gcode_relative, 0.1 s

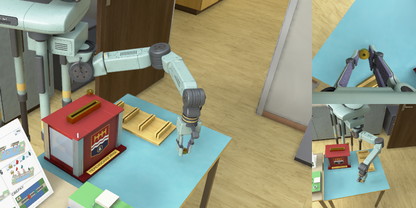R 736 -279 825, 1 0 -100, -93 -37 -1, 26. Base. Camera 675 -1481 1795, -5 84 -54, 99 13 11

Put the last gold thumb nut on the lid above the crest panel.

G91 G1 X-18.3 Y-9.6 Z11.2 A0.0 B-0.2 C5.1 S0.2
